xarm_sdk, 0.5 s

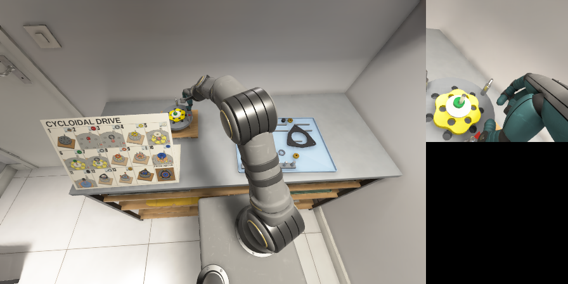R 581 216 141, -1 29 -96, 96 28 7, 16, tips 15 20 90, 14 59 92, 5 37 61. Base. Head -6 57. Camera 10 152 690, 55 -6 -83, -10 -99 0
arm.set_servo_cartesian([581.3, 216.2, 141.1, 175.9, -16.1, 107.2])
arm.set_gripper_position(164)
arm.move_thumb(14.5, 19.7, 90.2)
arm.move_index(14.0, 59.0, 91.7)
arm.move_middle(5.4, 36.6, 61.4)
base.move(0.0, 0.0, 0.0)
head.move(-5.9, 56.6)

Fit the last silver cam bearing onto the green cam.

arm.set_servo_cartesian([528.0, 85.1, 113.7, 176.9, -15.7, 106.8])
arm.set_gripper_position(166)
arm.move_thumb(14.6, 19.7, 90.1)
arm.move_index(14.0, 58.9, 91.1)
arm.move_middle(5.4, 36.7, 62.4)
base.move(0.1, -0.1, 0.0)
